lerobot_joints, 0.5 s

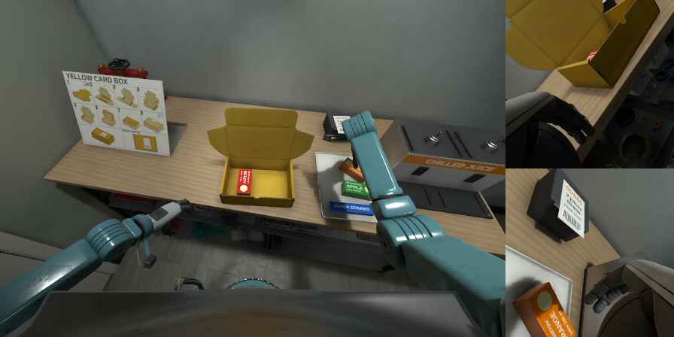R joints 35 14 -12 78 -20 -90 35, 546 -384 878, -22 -27 -94, 78 -63 0, 63, tips 15 8 124, 21 86 125, 4 85 125. L joints -11 51 -26 118 23 -32 15, 345 237 795, 12 -7 -99, -86 49 -14, 64, tips 15 -7 124, 21 -87 125, 4 -86 125. Torso joints 361. Base. Head 0 54. Camera 123 0 1407, 58 0 -81, 0 -100 0
{"right_j1.pos": 35.1, "right_j2.pos": 14.4, "right_j3.pos": -12.0, "right_j4.pos": 77.9, "right_j5.pos": -19.8, "right_j6.pos": -89.8, "right_j7.pos": 35.3, "right_grip.pos": 65, "right_thumb_x.pos": 15.2, "right_thumb_y.pos": 7.8, "right_thumb_z.pos": 124.2, "right_index_x.pos": 21.0, "right_index_y.pos": 85.8, "right_index_z.pos": 125.4, "right_middle_x.pos": 4.3, "right_middle_y.pos": 85.5, "right_middle_z.pos": 125.4, "left_j1.pos": -11.3, "left_j2.pos": 50.7, "left_j3.pos": -25.7, "left_j4.pos": 117.5, "left_j5.pos": 23.3, "left_j6.pos": -32.4, "left_j7.pos": 15.0, "left_grip.pos": 67, "left_thumb_x.pos": 15.0, "left_thumb_y.pos": -7.4, "left_thumb_z.pos": 124.4, "left_index_x.pos": 20.7, "left_index_y.pos": -86.5, "left_index_z.pos": 125.2, "left_middle_x.pos": 4.4, "left_middle_y.pos": -86.1, "left_middle_z.pos": 125.1, "t1.pos": 360.7, "forward.pos": 0.0, "left.pos": 0.0, "turn_left.pos": 0.0, "pan.pos": 0.0, "tilt.pos": 54.5}

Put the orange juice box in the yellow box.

{"right_j1.pos": 39.9, "right_j2.pos": 13.6, "right_j3.pos": -10.5, "right_j4.pos": 64.2, "right_j5.pos": -22.1, "right_j6.pos": -85.0, "right_j7.pos": 41.4, "right_grip.pos": 66, "right_thumb_x.pos": 15.3, "right_thumb_y.pos": 7.6, "right_thumb_z.pos": 124.2, "right_index_x.pos": 20.9, "right_index_y.pos": 85.3, "right_index_z.pos": 125.4, "right_middle_x.pos": 4.5, "right_middle_y.pos": 85.6, "right_middle_z.pos": 125.5, "left_j1.pos": -11.2, "left_j2.pos": 50.7, "left_j3.pos": -25.7, "left_j4.pos": 117.5, "left_j5.pos": 23.3, "left_j6.pos": -32.4, "left_j7.pos": 15.0, "left_grip.pos": 67, "left_thumb_x.pos": 14.8, "left_thumb_y.pos": -7.4, "left_thumb_z.pos": 124.4, "left_index_x.pos": 20.7, "left_index_y.pos": -86.5, "left_index_z.pos": 125.2, "left_middle_x.pos": 4.4, "left_middle_y.pos": -86.1, "left_middle_z.pos": 125.0, "t1.pos": 360.7, "forward.pos": 0.0, "left.pos": 0.3, "turn_left.pos": 0.0, "pan.pos": 0.0, "tilt.pos": 54.5}
